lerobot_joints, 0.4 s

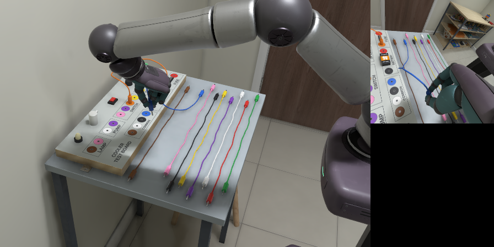R joints -26 55 -27 59 -6 95 147, 601 29 965, 12 -12 -99, -74 -67 -1, 0, tips 15 37 123, 16 58 125, 7 45 63, -10 43 56, -22 42 51. Torso joints 671. Base. Camera 288 787 1534, 22 -76 -61, -94 -32 7
{"j1.pos": -26.4, "j2.pos": 55.4, "j3.pos": -27.1, "j4.pos": 58.8, "j5.pos": -5.7, "j6.pos": 94.7, "j7.pos": 147.3, "grip.pos": 0, "thumb_x.pos": 14.9, "thumb_y.pos": 36.8, "thumb_z.pos": 123.4, "index_x.pos": 15.9, "index_y.pos": 58.3, "index_z.pos": 124.6, "middle_x.pos": 6.8, "middle_y.pos": 44.7, "middle_z.pos": 62.9, "ring_x.pos": -10.2, "ring_y.pos": 42.9, "ring_z.pos": 55.7, "little_x.pos": -22.1, "little_y.pos": 41.7, "little_z.pos": 50.8, "t1.pos": 670.9, "forward.pos": 0.0, "left.pos": 0.0, "turn_left.pos": 0.0}

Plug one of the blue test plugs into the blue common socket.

{"j1.pos": -37.4, "j2.pos": 45.2, "j3.pos": -35.1, "j4.pos": 88.7, "j5.pos": -27.4, "j6.pos": 50.6, "j7.pos": 144.8, "grip.pos": 0, "thumb_x.pos": 16.2, "thumb_y.pos": 46.9, "thumb_z.pos": 120.2, "index_x.pos": 17.9, "index_y.pos": 47.1, "index_z.pos": 120.4, "middle_x.pos": 6.8, "middle_y.pos": 44.7, "middle_z.pos": 62.8, "ring_x.pos": -10.3, "ring_y.pos": 43.0, "ring_z.pos": 56.1, "little_x.pos": -21.8, "little_y.pos": 41.6, "little_z.pos": 50.7, "t1.pos": 670.8, "forward.pos": -0.2, "left.pos": 0.1, "turn_left.pos": 0.0}
